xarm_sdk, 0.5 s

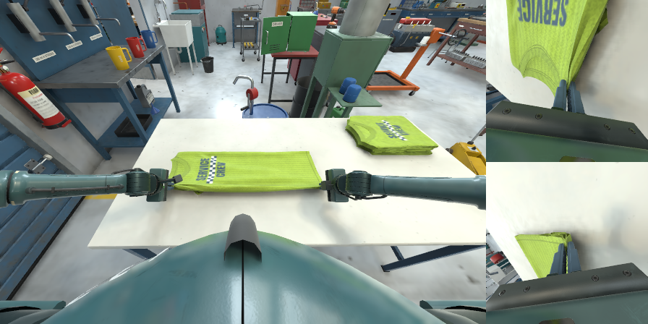R 474 -325 837, 52 0 -85, -85 0 -52, 5. L 476 294 837, 52 -1 -85, -85 1 -52, 5. Base. Head 0 48. Camera 108 0 1392, 67 0 -74, 0 -100 0
right.set_servo_cartesian([474.2, -325.2, 836.6, -148.4, 0.0, -89.8])
right.set_gripper_position(36)
left.set_servo_cartesian([475.6, 294.2, 837.4, -148.4, -0.1, -90.7])
left.set_gripper_position(38)
base.move(0.0, 0.0, 0.0)
head.move(0.0, 48.1)

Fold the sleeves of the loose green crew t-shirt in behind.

right.set_servo_cartesian([458.3, -325.5, 826.2, -146.8, 0.1, -89.7])
right.set_gripper_position(21)
left.set_servo_cartesian([459.6, 294.3, 826.7, -146.8, -0.1, -90.7])
left.set_gripper_position(20)
base.move(-0.1, 0.0, 0.0)
